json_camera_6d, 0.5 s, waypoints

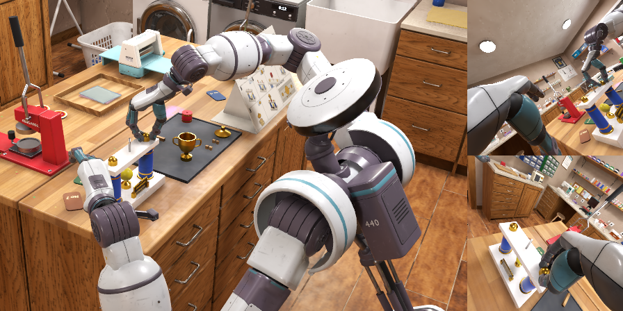R -256 -63 1856, -8 86 50, -100 -5 -7, 13, tips 22 42 152, 34 75 154, 8 75 154. L -353 73 1517, -43 21 88, 27 96 -10, 119, tips 21 14 152, 30 -130 154, 6 -130 154. Base. Camera 1081, 8 -86 -51
{"right": {"position": [-0.256, -0.063, 1.856], "rotation": [0.033, 0.507, -0.861, -0.996, -0.050, -0.068], "gripper": 0.013, "thumb": [0.022, 0.042, 0.152], "index": [0.034, 0.075, 0.154], "middle": [0.008, 0.075, 0.154]}, "left": {"position": [-0.353, 0.073, 1.517], "rotation": [0.862, -0.191, 0.470, 0.265, 0.959, -0.096], "gripper": 0.119, "thumb": [0.021, 0.014, 0.152], "index": [0.030, -0.130, 0.154], "middle": [0.006, -0.130, 0.154]}, "base": [0.000, 0.000, 0.000]}

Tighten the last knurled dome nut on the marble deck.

{"right": {"position": [-0.257, -0.064, 1.854], "rotation": [-0.835, 0.219, -0.504, -0.544, -0.462, 0.700], "gripper": 0.000, "thumb": [0.024, 0.062, 0.146], "index": [0.032, 0.065, 0.150], "middle": [0.008, 0.064, 0.149]}, "left": {"position": [-0.353, 0.073, 1.518], "rotation": [0.862, -0.191, 0.470, 0.266, 0.959, -0.097], "gripper": 0.119, "thumb": [0.021, 0.013, 0.152], "index": [0.030, -0.130, 0.154], "middle": [0.006, -0.130, 0.154]}, "base": [0.000, 0.000, 0.000]}
